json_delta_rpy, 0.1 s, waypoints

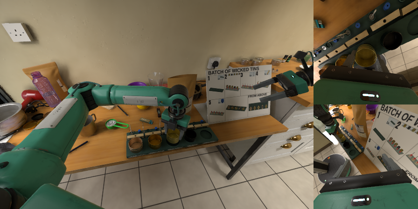R 697 -264 233, 3 77 -64, 100 -4 0, 100. L 500 63 62, 0 0 -100, -18 -98 0, 60. Base. Head 18 38. Camera 138 26 517, 75 24 -62, 31 -95 0

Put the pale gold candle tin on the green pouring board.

{"right": {"position": {"x": 0.2, "y": 0.2, "z": -0.2}, "rotation": {"roll": -0.4, "pitch": -0.3, "yaw": 0.4}}, "left": {"position": {"x": -3.2, "y": -3.1, "z": -8.0}, "rotation": {"roll": -0.2, "pitch": -0.1, "yaw": -0.6}, "grip": 0.51}, "head": {"pan": -0.1, "tilt": 0.0}}
